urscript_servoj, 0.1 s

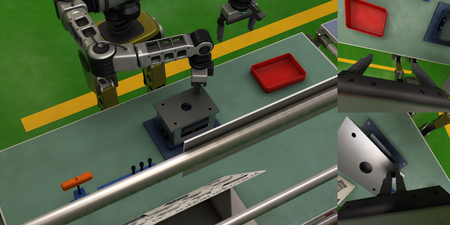R joints 96 11 -89 82 -84 93 -164, 456 5 1069, 0 0 -100, -82 58 0, 12. L joints 125 56 -108 117 -68 91 -128, 370 221 1133, 0 0 -100, -11 -99 0, 110. Torso joints 476. Base. Camera 1295 -699 2374, -49 35 -80, 56 83 2
servoj([1.6740, 0.1970, -1.5510, 1.4355, -1.4740, 1.6220, -2.8564]) # right
rq_move(228) # right
servoj([2.1768, 0.9735, -1.8904, 2.0478, -1.1904, 1.5887, -2.2312]) # left
rq_move(0) # left
set_torso([0.476])
set_base([0.000, 0.000, 0.0000])

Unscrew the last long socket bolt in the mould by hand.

servoj([1.6730, 0.1970, -1.5499, 1.4354, -1.4750, 1.6228, -2.8808]) # right
rq_move(255) # right
